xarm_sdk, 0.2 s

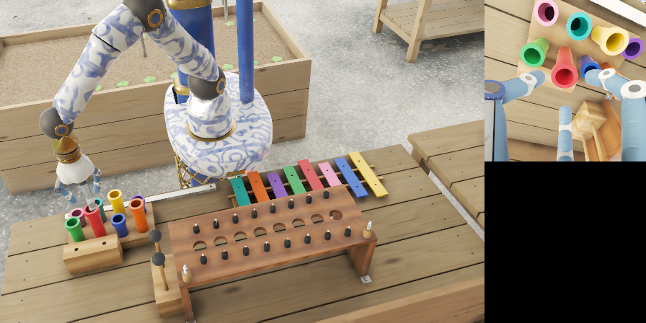R 286 -386 200, 0 0 -100, 16 99 0, 56, tips 0 -36 146, 31 18 147, -31 18 147. Base. Camera 1166 -155 1040, -72 17 -67, 25 97 -3
arm.set_servo_cartesian([286.2, -385.6, 200.1, 180.0, 0.0, 170.8])
arm.set_gripper_position(333)
arm.move_thumb(0.0, -35.8, 146.2)
arm.move_index(30.9, 17.8, 146.6)
arm.move_middle(-31.1, 18.1, 146.6)
base.move(0.0, 0.0, 0.0)

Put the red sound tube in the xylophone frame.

arm.set_servo_cartesian([287.6, -385.5, 187.9, 180.0, 0.0, 170.3])
arm.set_gripper_position(334)
arm.move_thumb(0.0, -35.9, 146.1)
arm.move_index(31.5, 17.6, 146.6)
arm.move_middle(-31.2, 18.2, 146.5)
base.move(0.0, -0.2, 0.0)
